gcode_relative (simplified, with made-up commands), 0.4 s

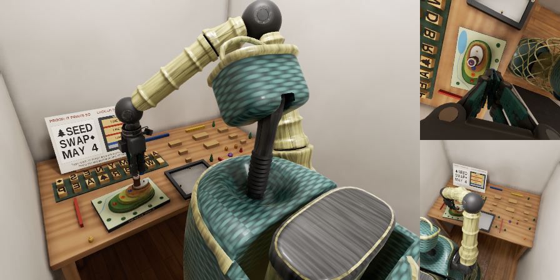R 507 114 199, 0 -1 -100, -100 -6 0, 3. Base. Camera -219 348 740, 69 -54 -49, -59 -80 5

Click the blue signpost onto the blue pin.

G91 G1 X45.6 Y34.0 Z-53.9 A0.0 B0.2 C0.4 S0.0
